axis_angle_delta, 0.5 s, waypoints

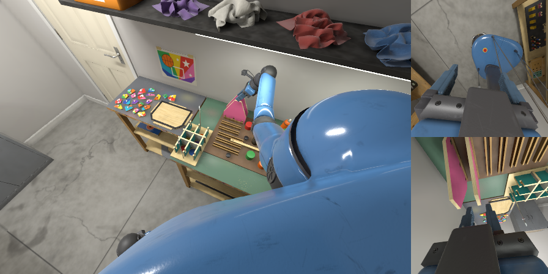R 610 -545 1092, 39 31 -87, -61 79 1, 29. L 172 220 885, 0 0 -100, 5 -100 0, 94. Base. Head -28 58. Camera 91 -33 1741, 47 -25 -85, -47 -88 0

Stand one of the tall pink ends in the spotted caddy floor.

right position: 0.2 0.1 -3.7; rotation: -0.50 -0.86 0.12 0.3
left position: 0.0 0.1 0.0
base: 0.0 0.0 0.0
head: -0.1 0.0
